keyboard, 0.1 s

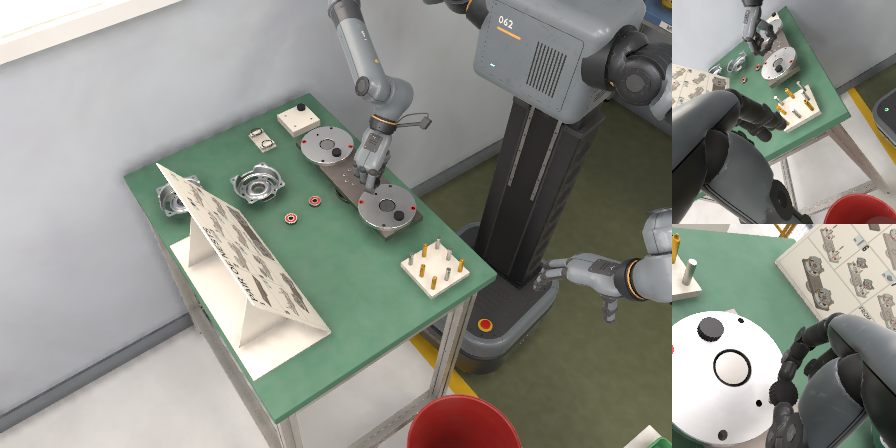R 64 1031 944, -1 100 1, -54 0 -84, 9, tips 16 28 107, 25 63 109, 6 45 63, -14 42 57. L 405 883 535, 0 100 0, 68 0 -73, 96, tips 17 13 122, 29 -106 123, 6 -107 125, -18 -107 121. Base. Camera 1124, -2 78 62, 100 3 0

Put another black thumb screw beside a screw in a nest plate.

R> f1 x9
